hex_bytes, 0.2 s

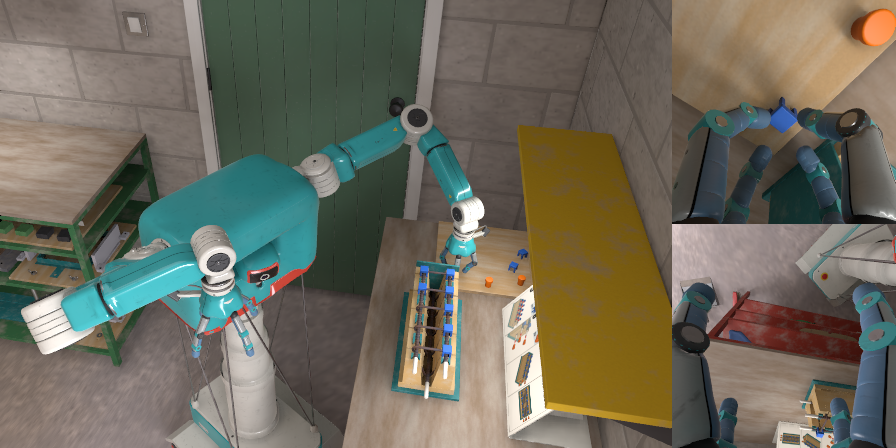R -206 919 810, 0 100 1, 68 -1 73, 126, tips 0 -73 123, 72 0 123, 0 72 123, -72 0 123. L 375 1222 1331, 0 100 0, 96 0 -27, 34, tips 0 24 123, 24 0 123, 0 -24 123, -24 0 123. Base. Camera 1287, 1 62 78, 100 -1 0

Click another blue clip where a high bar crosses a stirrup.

8008008008008008000008008008008008008008008008008008008008077F58D38038007EBBA2800800800800800800800800800800800800800800800
